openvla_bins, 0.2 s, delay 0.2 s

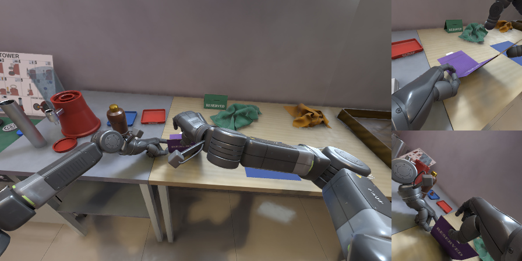R -53 12 520, -31 34 89, -40 -89 20, 24, tips 15 20 125, 15 73 125, 6 44 74, -10 40 66, -21 39 59. L -116 115 622, 56 75 35, -25 56 -79, 0, tips 33 -78 94, 28 -116 116, 5 -40 64, -10 -37 58, -21 -38 54. Base. Camera 1279, 5 -76 -65

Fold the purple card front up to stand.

129 162 126 128 128 128 60 128 128 128 128 128 128 128 128 128 128 128 128 128 128 128 128 126 126 128 128 128 0 128 128 128 128 129 129 128 128 128 128 128 128 128 128 128 128 128 128
